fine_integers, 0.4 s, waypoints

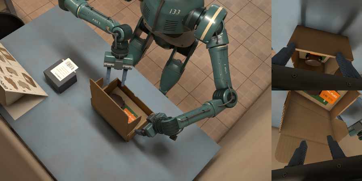R 487 19 295, 51 24 -82, -52 85 -8, 50. L 490 199 93, -10 -49 -87, 98 -20 0, 100. Base. Camera 965 318 1359, -42 -18 -89, -55 83 9
48651,1931,29535,-7236,24361,1212,4998,48958,19868,9292,21376,17403,-5699,9987,0,0,0

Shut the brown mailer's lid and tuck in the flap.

53370,2169,36494,-15272,22724,3311,4997,48848,19847,7538,21362,17605,-5439,9993,0,-4,3
